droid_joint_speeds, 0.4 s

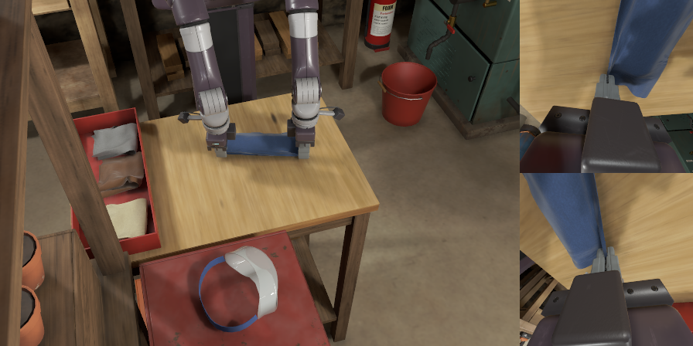R joints -8 84 -8 74 7 42 -71, 501 -109 823, -20 6 -98, 94 -28 -21, 6. L joints -9 88 -9 63 -1 39 -95, 565 108 820, -2 1 -100, -97 26 3, 2. Torso joints 812. Base. Camera 1555 -219 1874, -66 14 -74, 23 97 -3

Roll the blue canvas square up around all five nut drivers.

[0.00, 0.03, -0.01, -0.05, 0.00, 0.04, 0.00, 0.85, 0.00, 0.00, 0.00, -0.01, 0.02, -0.02, -0.01, 0.82, 0.000, 0.000, 0.000, 0.000]
